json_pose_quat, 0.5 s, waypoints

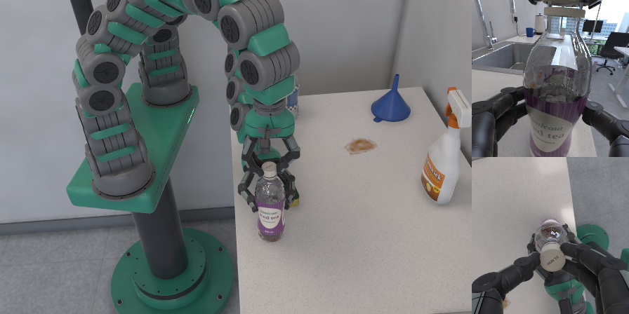R 501 -404 217, 0 0 -100, -100 -7 0, 20, tips 0 -18 144, 12 20 146, -12 19 146. L 503 -402 107, 33 -91 -26, -94 -34 1, 51, tips 0 38 145, 12 -29 146, -12 -30 146. Camera 597 -1087 861, -18 73 -66, 98 18 -6
{"right": {"position": [0.501, -0.404, 0.217], "rotation": [0.002, 0.731, -0.682, 0.000], "gripper": 0.020, "thumb": [0.000, -0.018, 0.144], "index": [0.012, 0.020, 0.146], "middle": [-0.012, 0.019, 0.146]}, "left": {"position": [0.503, -0.402, 0.107], "rotation": [0.350, 0.652, -0.453, 0.497], "gripper": 0.051, "thumb": [0.000, 0.038, 0.145], "index": [0.012, -0.029, 0.146], "middle": [-0.012, -0.030, 0.146]}}

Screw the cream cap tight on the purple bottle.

{"right": {"rotation": [0.001, 0.725, -0.689, 0.000], "gripper": 0.006, "thumb": [0.000, -0.010, 0.141], "index": [0.012, 0.013, 0.144], "middle": [-0.012, 0.012, 0.144]}, "left": {"position": [0.503, -0.402, 0.106], "rotation": [0.350, 0.652, -0.453, 0.498], "gripper": 0.036, "thumb": [0.000, 0.005, 0.135], "index": [0.012, -0.001, 0.136], "middle": [-0.012, 0.000, 0.135]}}
